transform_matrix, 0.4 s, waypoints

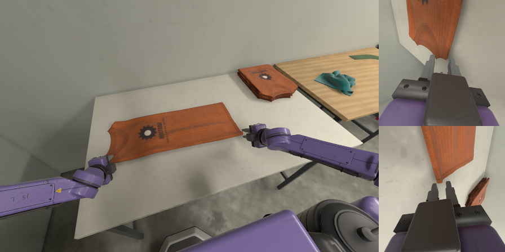R 469 -420 63, 70 -3 -71, 71 -4 70, 22. L 502 209 63, 70 -3 -71, -71 3 -70, 35. Base. Head -17 50. Camera 123 -23 648, 62 -19 -76, -30 -96 0
right matrix: 0.051 0.712 0.701 0.469 0.999 -0.037 -0.035 -0.420 0.001 0.701 -0.713 0.063; gripper: 0.022
left matrix: -0.048 -0.710 0.703 0.502 -0.999 0.033 -0.034 0.209 0.001 -0.704 -0.710 0.063; gripper: 0.035
base: 0.000 0.000 0.000
head: -0.301 0.870

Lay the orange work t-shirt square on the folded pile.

right matrix: 0.051 0.817 0.574 0.456 0.999 -0.042 -0.028 -0.420 0.002 0.575 -0.818 0.109; gripper: 0.060
left matrix: -0.049 -0.816 0.576 0.489 -0.999 0.042 -0.026 0.208 -0.003 -0.576 -0.817 0.110; gripper: 0.060
